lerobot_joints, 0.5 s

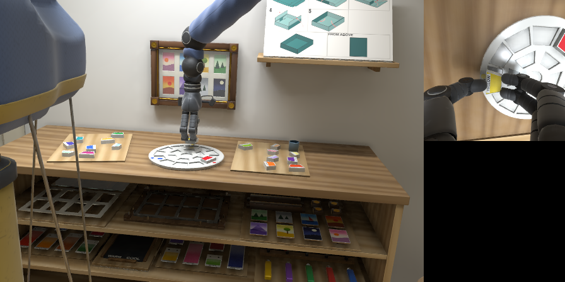R joints 94 44 -126 102 -57 -4 -34, 719 -321 843, 1 1 -100, -100 1 -1, 24, tips 0 -25 159, 15 22 160, -15 22 160. Torso joints 827. Base. Camera -690 -569 1263, 95 12 -29, 13 -99 3
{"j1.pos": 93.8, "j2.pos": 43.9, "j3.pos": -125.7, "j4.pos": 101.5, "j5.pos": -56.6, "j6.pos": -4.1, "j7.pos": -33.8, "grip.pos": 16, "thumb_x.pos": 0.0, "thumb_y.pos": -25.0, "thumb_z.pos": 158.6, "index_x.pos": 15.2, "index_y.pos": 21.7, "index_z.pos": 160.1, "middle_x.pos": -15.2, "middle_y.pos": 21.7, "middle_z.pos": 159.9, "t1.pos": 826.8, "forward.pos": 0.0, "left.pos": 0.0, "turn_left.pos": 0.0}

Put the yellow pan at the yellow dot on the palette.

{"j1.pos": 92.3, "j2.pos": 44.7, "j3.pos": -123.4, "j4.pos": 101.6, "j5.pos": -57.9, "j6.pos": -5.3, "j7.pos": -34.7, "grip.pos": 6, "thumb_x.pos": 0.0, "thumb_y.pos": -18.8, "thumb_z.pos": 155.7, "index_x.pos": 15.2, "index_y.pos": 16.6, "index_z.pos": 157.9, "middle_x.pos": -15.2, "middle_y.pos": 17.5, "middle_z.pos": 158.0, "t1.pos": 824.8, "forward.pos": -0.1, "left.pos": -0.1, "turn_left.pos": 0.0}
